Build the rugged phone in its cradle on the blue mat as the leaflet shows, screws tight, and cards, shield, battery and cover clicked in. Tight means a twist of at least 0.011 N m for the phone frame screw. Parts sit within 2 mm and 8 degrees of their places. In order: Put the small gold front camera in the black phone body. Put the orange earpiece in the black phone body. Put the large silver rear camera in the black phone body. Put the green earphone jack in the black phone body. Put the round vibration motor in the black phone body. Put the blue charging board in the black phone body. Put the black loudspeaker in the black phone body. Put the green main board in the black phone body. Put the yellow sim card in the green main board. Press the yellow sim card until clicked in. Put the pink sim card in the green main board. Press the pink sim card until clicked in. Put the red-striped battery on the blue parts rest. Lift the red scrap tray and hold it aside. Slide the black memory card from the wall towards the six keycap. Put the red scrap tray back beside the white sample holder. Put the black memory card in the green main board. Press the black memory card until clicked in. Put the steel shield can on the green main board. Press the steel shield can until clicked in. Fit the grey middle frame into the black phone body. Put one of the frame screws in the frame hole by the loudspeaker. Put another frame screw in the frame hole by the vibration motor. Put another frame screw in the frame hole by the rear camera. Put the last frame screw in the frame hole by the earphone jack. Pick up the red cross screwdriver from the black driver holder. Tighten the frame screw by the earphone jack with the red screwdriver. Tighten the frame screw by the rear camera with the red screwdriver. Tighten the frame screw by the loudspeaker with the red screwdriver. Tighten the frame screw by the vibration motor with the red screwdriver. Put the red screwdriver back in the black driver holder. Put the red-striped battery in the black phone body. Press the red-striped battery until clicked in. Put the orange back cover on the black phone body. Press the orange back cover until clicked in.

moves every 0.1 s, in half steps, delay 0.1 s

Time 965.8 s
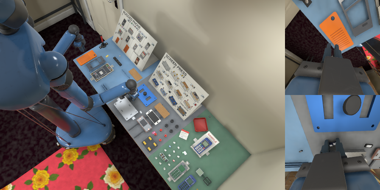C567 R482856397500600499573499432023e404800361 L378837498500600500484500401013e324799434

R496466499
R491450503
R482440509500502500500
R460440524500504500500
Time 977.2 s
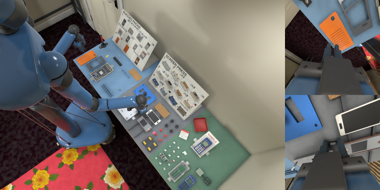C567 R499856369500600499549500413032e414798359 L378837498500600500484500401013e324799434

hold
hold
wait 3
R497484498
R497464498
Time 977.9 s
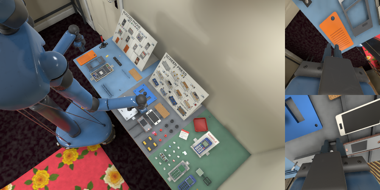C567 R499856369500600499549500413025e414798359 L378837498500600500484500401013e324799434

R492446502
R483436511
R461440529
R441452549500498500500
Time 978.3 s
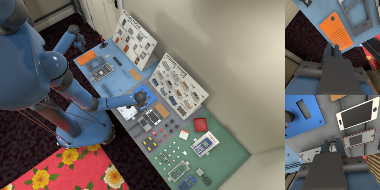C567 R497845371500600499549499413025e413798359 L378837498500600500484500401013e324799434

R426474561
R419492566502496501500
R418500568502494501500
R418504568
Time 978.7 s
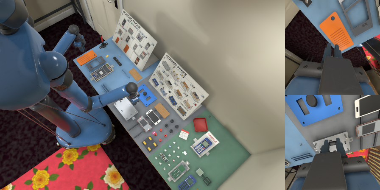C567 R482837384500600499551499414025e403800359 L378837498500600500484500401013e324799434

R417506570502496501500
R417504570502494501500
R417504570
R416504571502496501500
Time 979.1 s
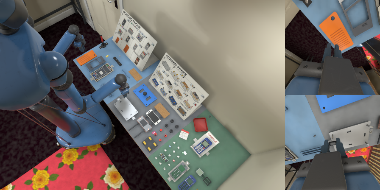C567 R465837399500600499554499416025e393800355 L378837498500600500484500401013e324799434

R416506571502494501500
R417506570
R417504570502496501500
R416504571502494501500
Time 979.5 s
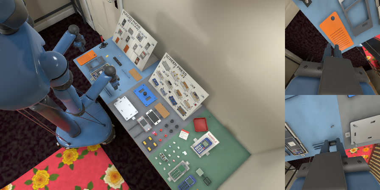C567 R447837414500600499556499417025e392800351 L378837498500600500484500401013e324799434

R417504574
R417504574502496501500
R416506571502494501500
R417510570
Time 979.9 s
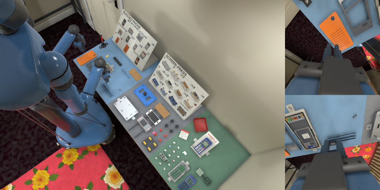C567 R429837429500600500559499419025e395800354 L378837498500600500484500401013e324799434

R423526564500496500500
R434540555
R456550538
R476552518
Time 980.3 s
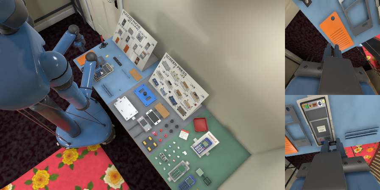C567 R413842443501600499561499421025e397800362 L378837498500600500484500401013e324799434

R488540507
R494526501
R496514499
hold
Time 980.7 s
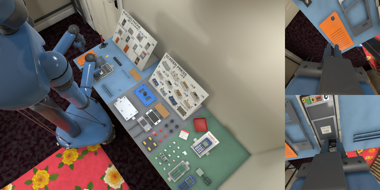C567 R410851446500600500561499421025e397800363 L378837498500600500484500401013e324799434

hold
hold
hold
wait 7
R497506498
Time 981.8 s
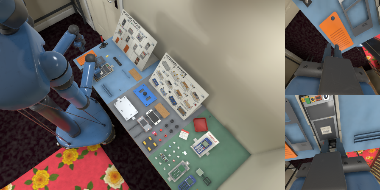C567 R410851446500600500561500421025e397800363 L378837498500600500484500401013e324799434

R497510498
R498510499500498500500
R497508501
R496506499
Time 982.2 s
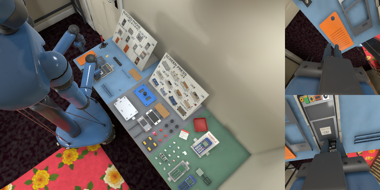C567 R411853446500600500562500421025e397800363 L378837498500600500484500401013e324799434

R496504499500500500504
hold
R497500498
R497496498
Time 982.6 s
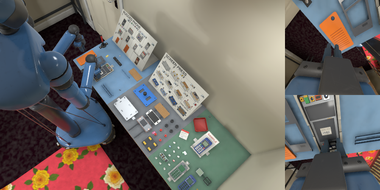C567 R410853446500600500562500422025e397800363 L378837498500600500484500401013e324799434

R497492498
R496488499
R496488499
hold
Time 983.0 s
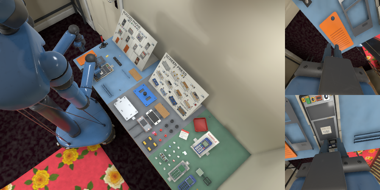C567 R410851446500600500562500421029e397800363 L378837498500600500484500401013e324799434

R497500498
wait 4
R496502499
hold
R496502499
hold
hold
R497486498
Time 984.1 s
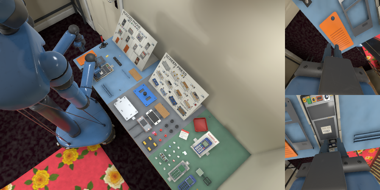C567 R410850446500600500562500422029e397800363 L378837498500600500484500401013e324799434

R499468494500500500506
R509456482
R521456466
R537466445500502500500
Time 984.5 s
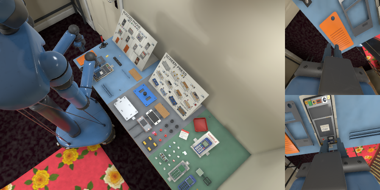C567 R412842443500600500562500422029e397800362 L378837498500600500484500401013e324799434

R552480426501506498500
R557494418501510498500
R558500416499516497500
R560502417501522496500
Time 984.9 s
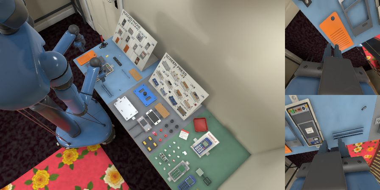C567 R425838428500600501557501418035e395800352 L378837498500600500484500401013e324799434

R560504417501526496500
R561506416501528496500
R561504416501530496500
R561504416501532496500
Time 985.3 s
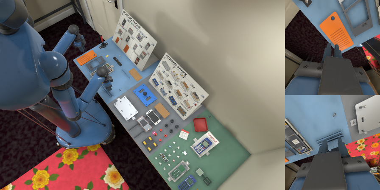C567 R439838410502600502540501408035e387798343 L378837498500600500484500401013e324799434

R564504415500534493500
R564504415500532493500
R564504415499532494500
R565504414499532494500
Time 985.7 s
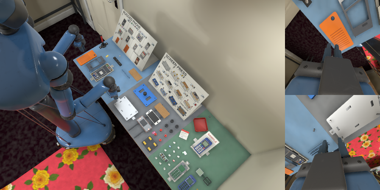C567 R453838392506600502517501401035e379797345 L378837498500600500484500401013e324799434

R565504414499532494500
R566504412499532494500
R564504411499532494500
R564502411498532496500
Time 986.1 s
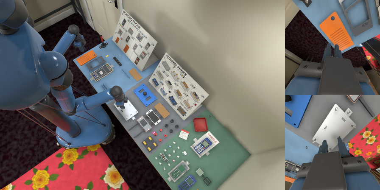C567 R468838374509600500492501400035e380798353 L378837498500600500484500401013e324799434

R566502412498532496500
R566502412497532493500
R566502412496532495500
R566502412498532496500
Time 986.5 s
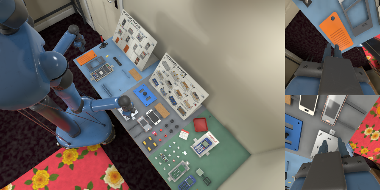C567 R482838356512599496469500405035e391800357 L378837498500600500484500401013e324799434

R564502411498534496500
R563500412496532495500
R563500412496532495500
R563500412498532496500
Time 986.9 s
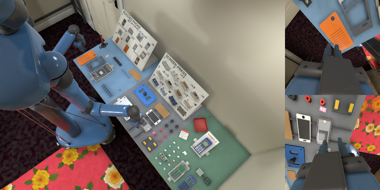C567 R497838337513599491447500415035e406799355 L378837498500600500484500401013e324799434

R563500412498532496500
R563500412496530495500
R562500414497528498500
R561500416497522498500
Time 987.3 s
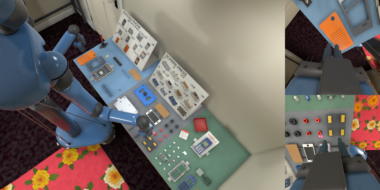C567 R511838319513598487428500430035e422796349 L378837498500600500484500401013e324799434

R561500416497518498500
R555500421498512499500
R551498428499506497500
R542500441
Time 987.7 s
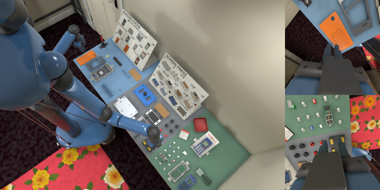C567 R525838301512598484421500439035e438788340 L378837498500600500484500401013e324799434

R531500453498502499500
R518500469
R509498482500500500500
R504500491
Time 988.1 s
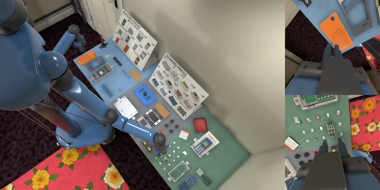C567 R532838293512598483420500440035e447781333 L378837498500600500484500401013e324799434

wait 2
R496500499
B500499500
B500493500
B501483500
